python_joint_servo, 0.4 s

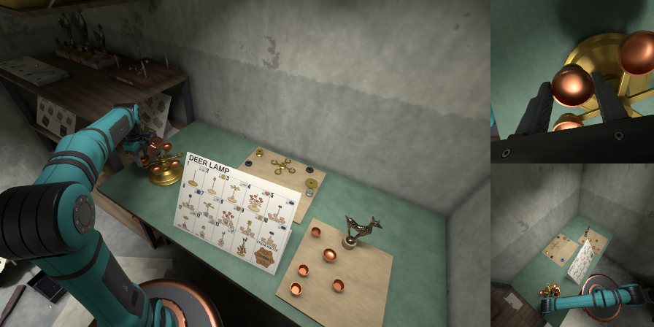R joints -24 -3 110 0 73 115, 565 222 116, 0 0 -100, 100 -2 0, 45. Camera -76 -372 805, 72 16 -67, 24 -97 2
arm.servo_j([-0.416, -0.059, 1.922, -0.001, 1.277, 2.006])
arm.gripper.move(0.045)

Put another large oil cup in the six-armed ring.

arm.servo_j([-0.417, -0.056, 1.935, -0.001, 1.260, 2.007])
arm.gripper.move(0.033)
